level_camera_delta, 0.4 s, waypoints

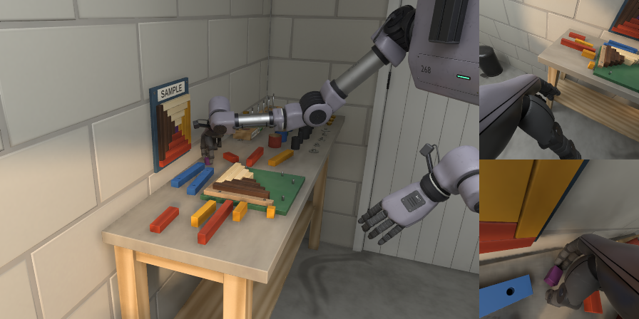R -104 525 1374, 3 99 -10, -33 11 94, 47, tips 15 16 124, 23 78 125, 5 78 125, -11 40 66, -27 38 59. L 360 457 840, 1 75 66, 91 -28 31, 96, tips 15 12 123, 26 -105 124, 5 -106 125, -16 -106 122, -40 -102 103. Base. Camera 1387, 1 36 93, 100 -2 0

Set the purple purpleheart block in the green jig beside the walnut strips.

R495499500495511499501t500500500i500500500m500500500r500500500l500500499 L500500500 B500500500
